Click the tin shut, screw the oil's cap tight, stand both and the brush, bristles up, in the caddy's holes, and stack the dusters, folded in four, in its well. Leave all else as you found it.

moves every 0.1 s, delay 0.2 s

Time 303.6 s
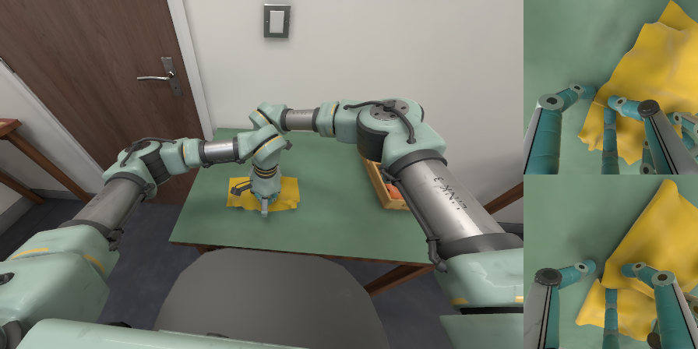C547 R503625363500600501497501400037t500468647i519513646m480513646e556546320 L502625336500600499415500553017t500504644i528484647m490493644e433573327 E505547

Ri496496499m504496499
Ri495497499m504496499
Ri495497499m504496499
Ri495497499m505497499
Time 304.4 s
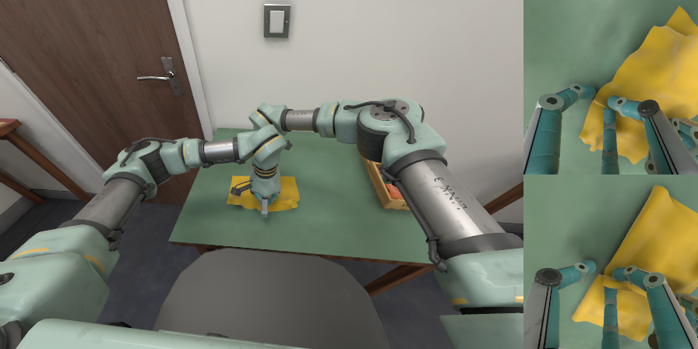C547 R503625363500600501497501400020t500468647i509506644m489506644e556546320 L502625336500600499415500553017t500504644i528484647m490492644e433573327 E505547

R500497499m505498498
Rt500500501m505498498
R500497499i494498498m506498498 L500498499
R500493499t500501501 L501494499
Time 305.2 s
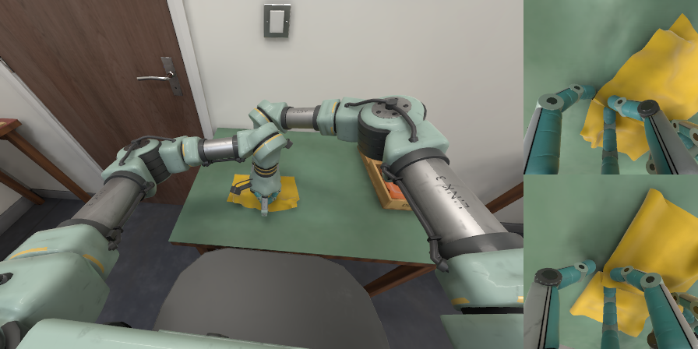C548 R503622363500600500497500400017t500468647i508503644m491503644e556545320 L502622336500600500415500553017t500504644i528484647m490492644e433572327 E505547

R510454502499514501500 L497454507505514500500
R515452504501521501500i493498496m507498496 L495452510504521500500
R519452505502526501500i492498496 L494452514504526500500
R521453506503529501500 L493453516504529501500
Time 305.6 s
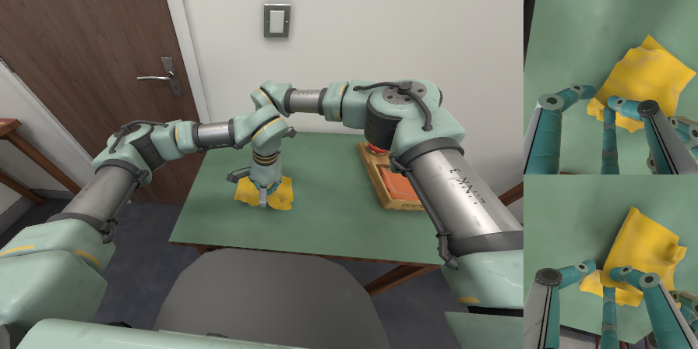C547 R504610364499600498488498401016t500468647i508502644m491502644e556538319 L502610337500600505420497560016t500504644i528484647m490492644e433563329 E505547

R521455506503531501500 L493456517504531501500
R521459505504531502500 L494459518504532501500
R520463504504532502500 L495463519504532501500
R519467503504531502500 L496467520504531501500
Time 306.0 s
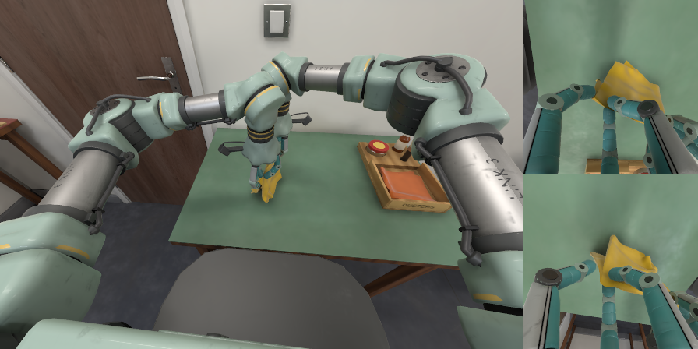C547 R510596366498600501458500409016t500468647i507501643m491502644e562529317 L499596342502600509442494581016t500504644i528484647m490492645e430550330 E505547

R518471502504531502500 L496472521504531502500
R517474501504531503500 L497475522504531502500
R517477500504531503500 L497478523504531503500
R516479499504531504500 L499479524504531503500
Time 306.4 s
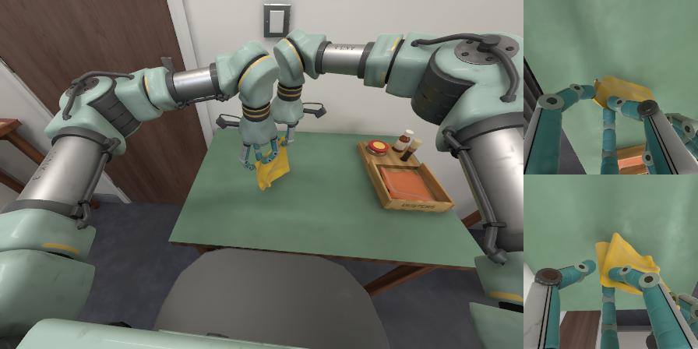C547 R516586368497600506431502428016t500468647i507501643m491502644e568523315 L498586349504599512473490596016t500503644i528484647m490492645e428540329 E505547

R515482499504531504500i492499496 L500482524504531503500
R513484498504531504500 L501484524504531503500
R512487498504531505500 L502486525505531504500
R511489497504531505500 L502488525505531504500
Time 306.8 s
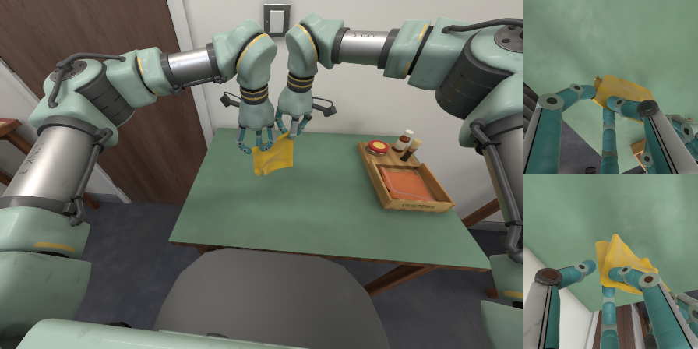C547 R521580368496599512411502455016t500468647i507501643m491502644e574519312 L498580357505599514506485599016t500503643i528484647m490491645e428533328 E505547

R511490497504531505500 L503489526505531504500
R510490497504529505500 L504491525504530504500
R508491497503526504500 L504492521504526504500
R506493497503520503500 L502493516503520503500
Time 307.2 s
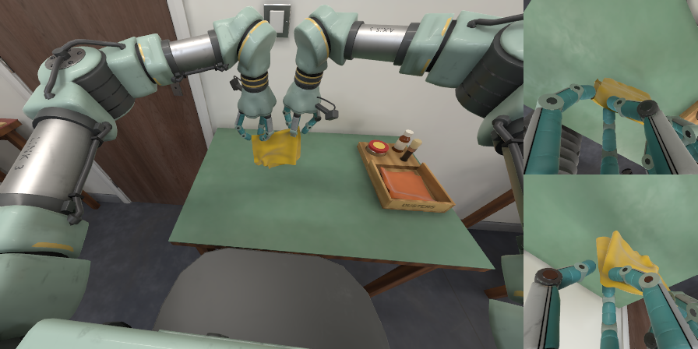C547 R525577368496598518401498487016t500468647i507501643m491502644e579518310 L499577365506598517538482591016t500503643i528484647m490491645e431529327 E505547

L501495509
R501497498501506501500
L500498501501502500500
R500499499
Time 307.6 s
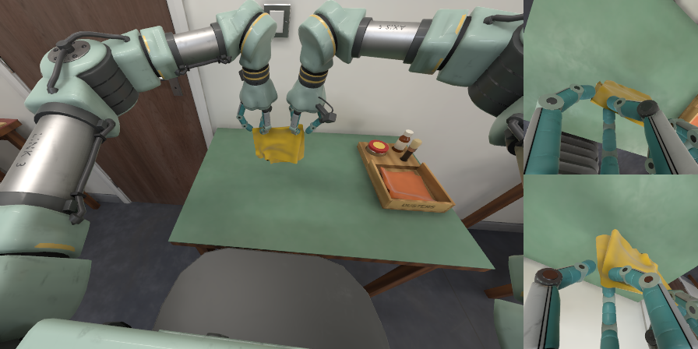C547 R526575367497598521400495507016t500468647i507501643m491502644e582517309 L499575370507598518557481580016t500503643i528484647m490491645e433527327 E505547

hold
hold
hold
hold
B500498500
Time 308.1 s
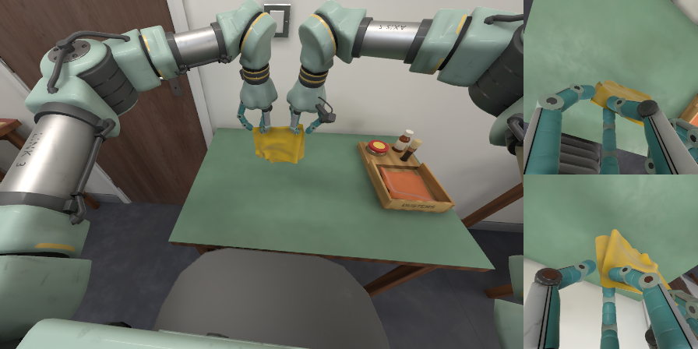C547 R526575367497598521401495509016t500468647i507501643m491502644e582517309 L500575371507598519558481579016t500503643i528484647m490491645e434527327 E505547

B500493500
B501484500
B501474500
B501465500
B501458499
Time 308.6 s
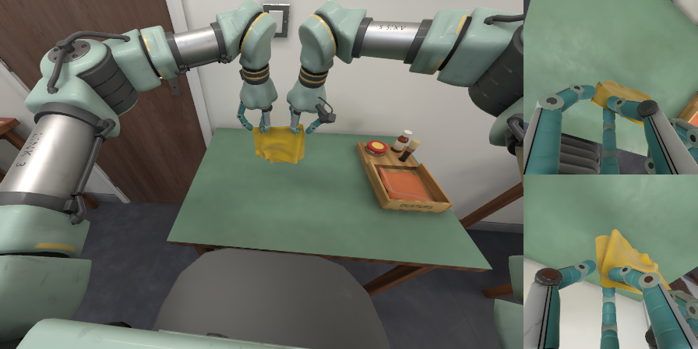C547 R527575367497598521400495509016t500468647i507501643m491502644e584517309 L500575371508598519558480579016t500503643i528484647m490491645e435527327 E505547

B502450499
B502444500
B503439500
B503435499
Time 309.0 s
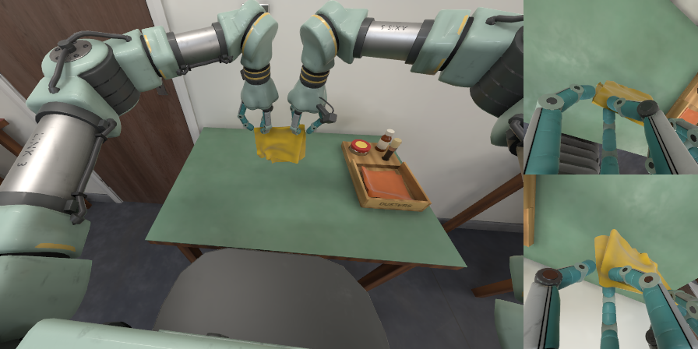C547 R527575367497598521401495509016t500468647i507501643m491502644e583517309 L500575371507598519558481579016t500503643i528484647m490491645e435527327 E505547

B503431499
B502429500
B502428500
B503429499
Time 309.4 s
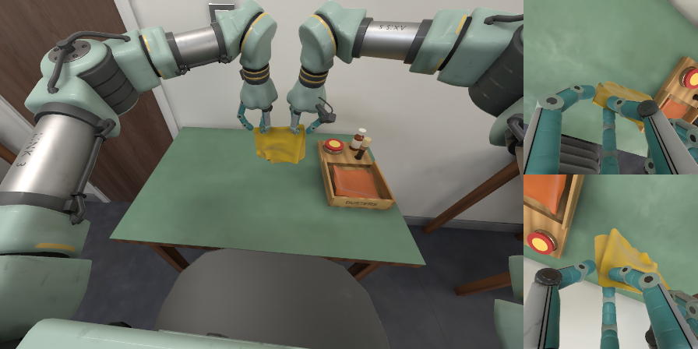C548 R526575367497598521400495508016t500468647i507501643m491502644e583517309 L500575371507598519558481579016t500503643i528484647m490491645e434527327 E505547

B503432499
B502435499
B502439500
B502445500
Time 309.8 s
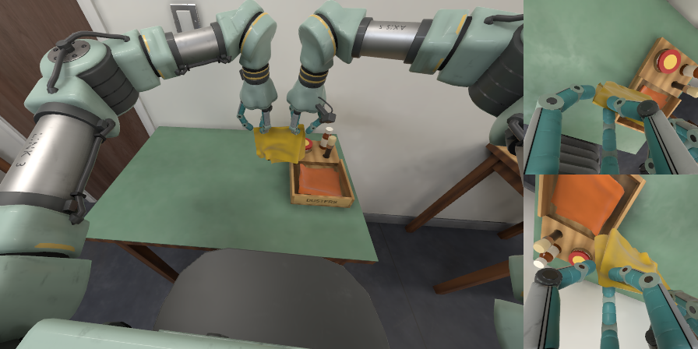C547 R526575367496598521401494508016t500468647i507501643m491502644e581517309 L499575371507598519558481579016t500503643i528484647m490491645e433527327 E505547

B502451499
B502458499
B502466500
B501476500
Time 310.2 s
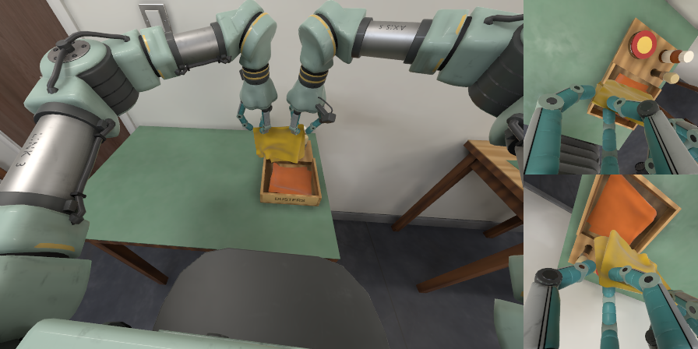C547 R526575367496598521401494508016t500468647i507501643m491502644e581517309 L499575371507598519558481579016t500503643i528484647m490491645e433527327 E505547

B500485500
hold
hold
hold
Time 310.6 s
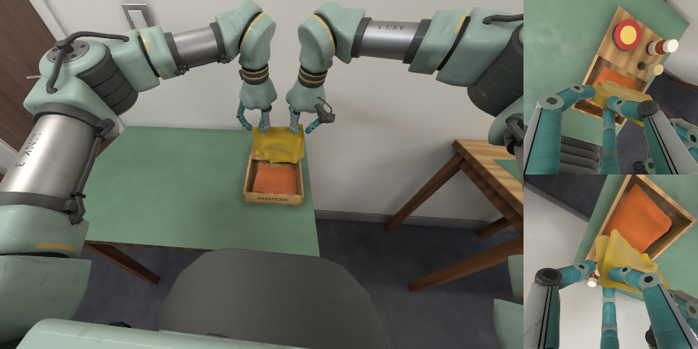C548 R526575367496598521401494508016t500468647i507501643m491502644e580517309 L499575371507598519558481579016t500503643i528484647m490491645e432527327 E505547

hold
hold
hold
hold
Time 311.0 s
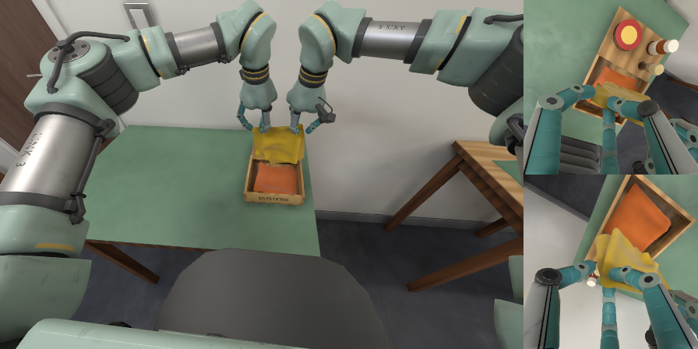C547 R526575367497598521400495508016t500468647i507501643m491502644e583517309 L500575371507598519558481579016t500503643i528484647m490491645e434527327 E505547

hold
hold
R499502509505499499500 L499502508506499499500
R500507519511497499500 L499507518511497499500
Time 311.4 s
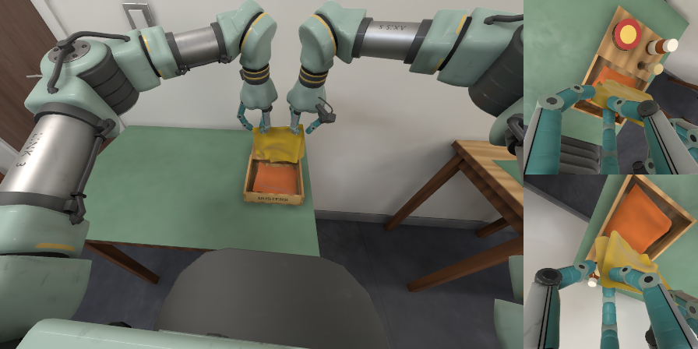C547 R526575367496598521401495508016t500468647i507501643m491502644e582517309 L500575371507598519558481579016t500503643i528484647m490491645e433527327 E505547

R500518529516496498500 L499518526517496498500
R500528530518497498500 L499529526518497498500
R499538517515498499500 L499539513515498499500
R499543499510499500500 L499544496
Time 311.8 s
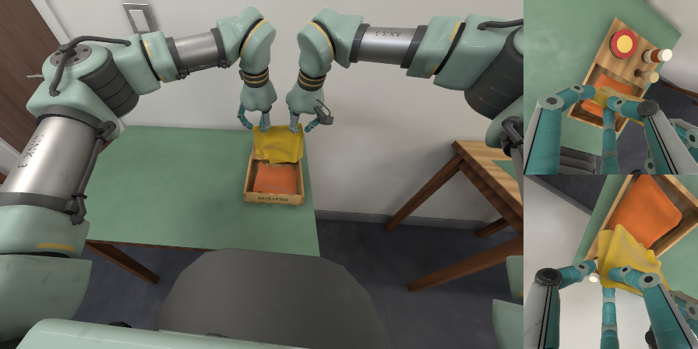C547 R526577372497596529400495506016t500468647i507501643m491502644e582519310 L499577375508596527556473579016t500503643i528484647m490491645e433529328 E505547

R498544479504499500500 L498543478503500500500
R497542465499499501500 L498541465498500500500
R497539458496500501500 L497539458495500500500
R497539455494500501500 L496538456494500500500
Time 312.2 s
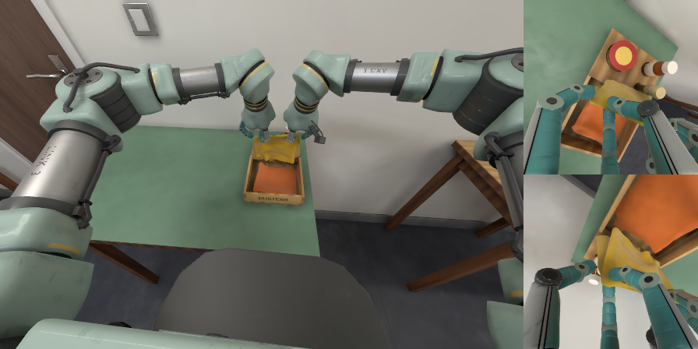C548 R526590375498591541400496504016t500468647i507501643m491502644e585526311 L499590377508592539554463576016t500503643i528484647m490491645e429537328 E505547

R497538455493500500500 L496538455493500500500
R497537456493500500500 L496536457493500500500
R497531462494500500500 L497531462494500501500
R498525469495500500500 L498524470
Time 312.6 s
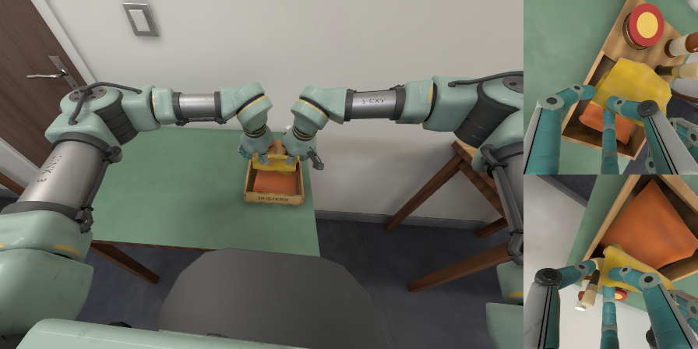C547 R525603363497593537400495504016t500468647i507501643m491502644e589533311 L498603365508594534554467577016t500503643i528484647m490491645e425544329 E505547

R499515480 L498515480
Re499504501 L499507489498500500500
hold
hold
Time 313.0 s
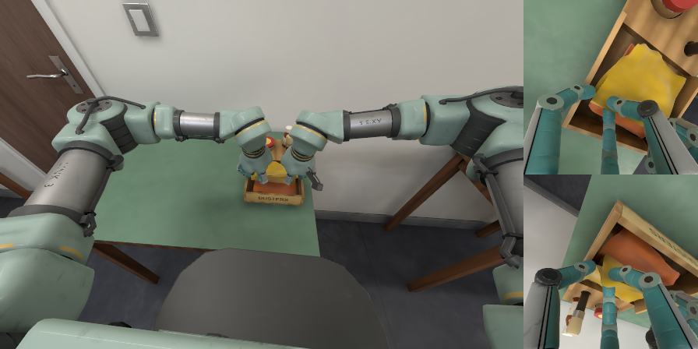C547 R524612352497595531400495504016t500468647i507501643m491502644e590537312 L497612355507595530554472579016t500503643i528484647m490491645e424549328 E505547

Rt500499500 L500499499500500500500
Li499500500
Li499499500
Rt500505500i510509502m490510502 Lt500512502i489506500m491498502
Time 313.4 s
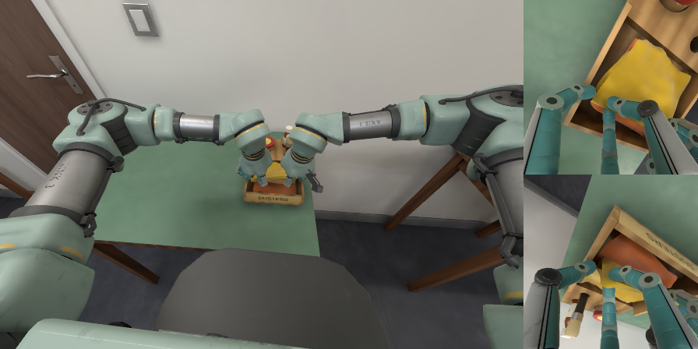C547 R524612352497595531400496504016t500469646i507501643m491502644e590536312 L497612354507596528554472579016t500503643i528484646m490491645e424550329 E505547

Rt500502501i524518503m479517503 Lt500529503i497501500m481493502
Ri527519503m476518503 Lt500532502i500501500m478491501
Ri515509502m487508502 Lt500519501i504498500m489494500
Rt500498500i502501500m498500500 Lt500504500m498498500
Ri496497500m503497500
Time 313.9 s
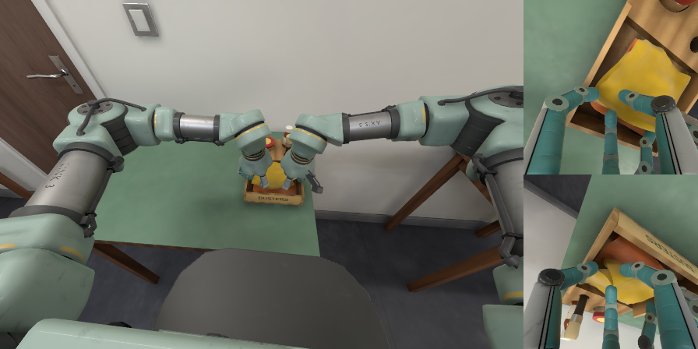C547 R524612351497595531400496504041t500472647i524515646m475515646e590537312 L497612354507596529554472579038t500526646i523486647m476487647e424550328 E505547

Rt500498500m503497500
Rt500497500
hold
Rt500497501
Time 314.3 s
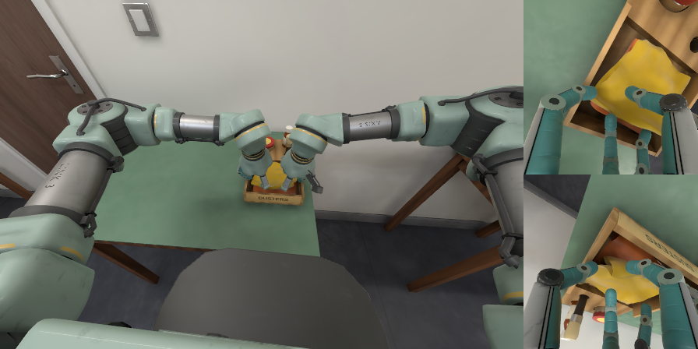C547 R524612351497595531400495504044t500471646i526516646m473515647e590537312 L497612354507596529554472579045t500531646i526485647m474485647e424550328 E505547

hold
L500499499
Rt500497501
hold
R500497499 L500497499
R500488499 L500488499
R501476499 L500477499
R502461498 L499462499
R504451495499500500500t500501500 L496452497499500500500
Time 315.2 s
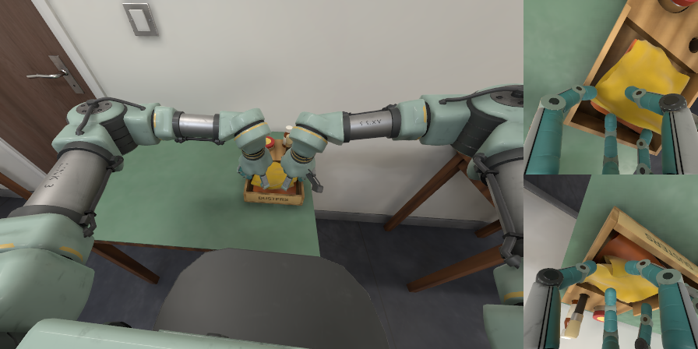C547 R524611351497595531400496504045t500469647i526515646m474515647e590536311 L497611354507596528554472579045t500530646i526485647m474485647e424549328 E505547

R513448488497500500500 L486448491497500501500
R524451479495500500500 L474450484495500501500
R537458469492500499500e532472473 L460458477493500502500
R545465462490500499500t500501500e539476468 L451465472491500502500
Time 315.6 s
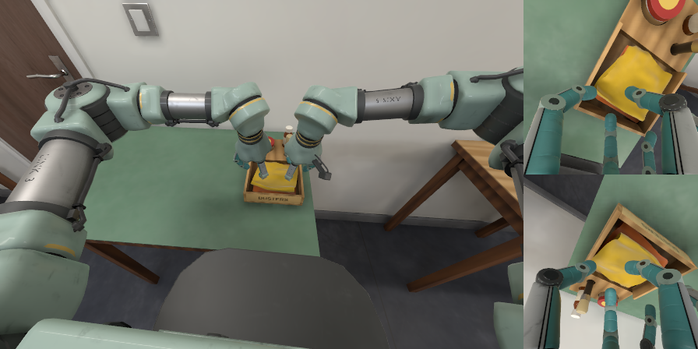C547 R526597350497596529400495504045t500469647i526515646m474515647e592529309 L495597353507596527554473580045t500530646i526485647m474485647e422541328 E505547

R550470458489500499500 L445470469490500503500
R552473457488500499500 L442472467489500503500
R553474457488500498500 L441474467489500503500
R553475457488500498500 L442474467489500503500
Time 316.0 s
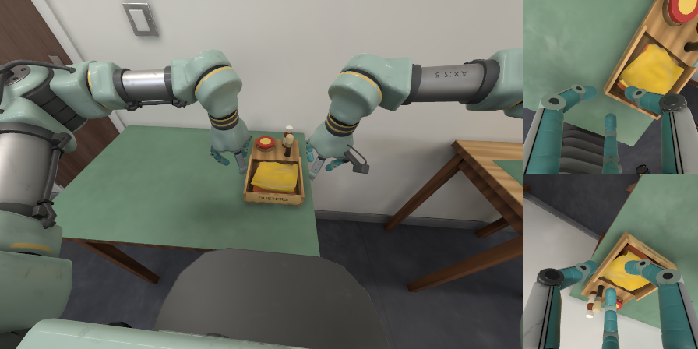C547 R540586339497598520400497504044t500470647i526515646m474515647e603520299 L480586344505598519555482582045t500530646i526485647m474485647e410533322 E505547

R551476458488500498500 L444475468489500503500
R547477461489500498500 L448477470490500503500
R539481467491500499500 L457481474491500502500
R530485475493500499500 L467486480493500502500
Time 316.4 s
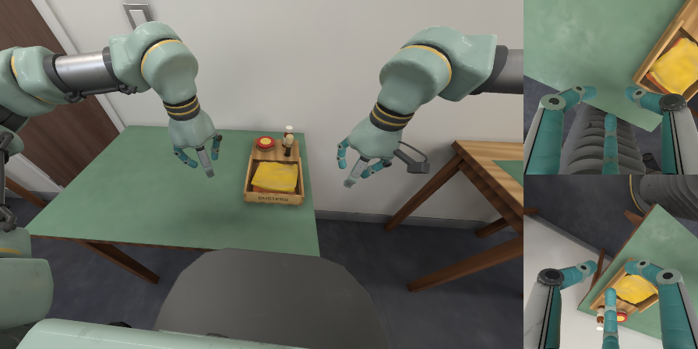C547 R556579325499600508400499505044t500470647i526515646m474515647e616517287 L462579335502600508555493583045t500530646i526485647m474485647e395529313 E505547

R518491484 L480491488
L490495494
R504498496
hold
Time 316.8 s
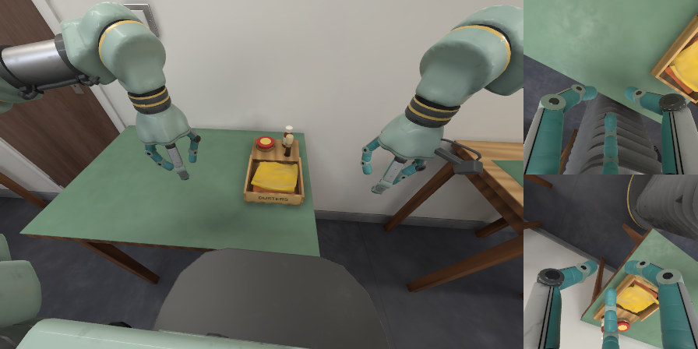C547 R565575318500600501400500505044t500470647i526515646m474515647e623516278 L452575329500600501555499583045t500530646i526485647m474485647e387526306 E505547

hold
hold
hold
hold
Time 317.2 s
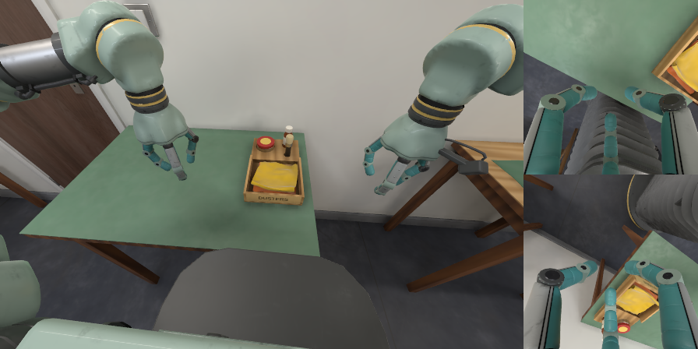C547 R566575317500600500400500505044t500470647i526515646m474515647e623516276 L451575329500600500555500583045t500530646i526485647m474485647e386526305 E505547

hold
hold
hold
hold
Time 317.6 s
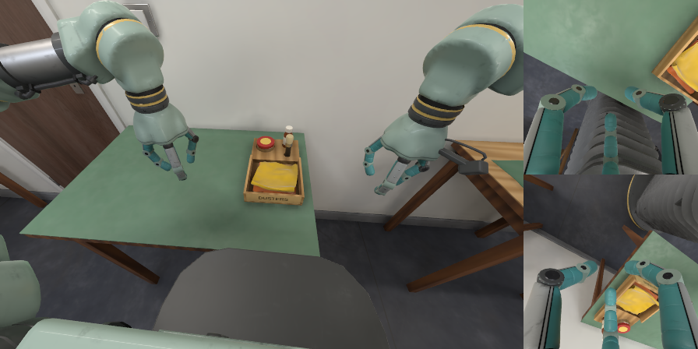C547 R566575317500600500400500505044t500470647i526515646m474515647e623516277 L451575329500600500555500583045t500530646i526485647m474485647e386526305 E505547

hold
hold
hold
hold
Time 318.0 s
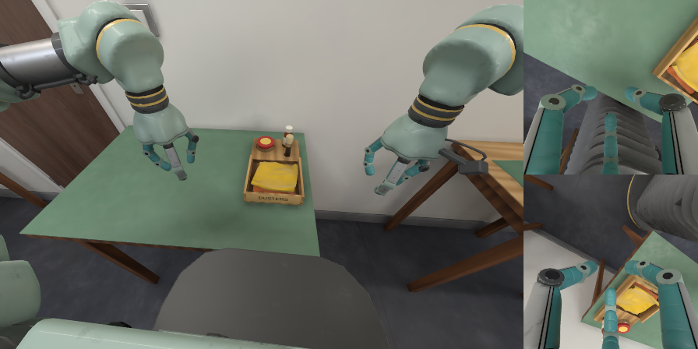C547 R566575317500600500400500505044t500470647i526515646m474515647e623516277 L451575329500600500555500583045t500530646i526485647m474485647e386526305 E505547

done
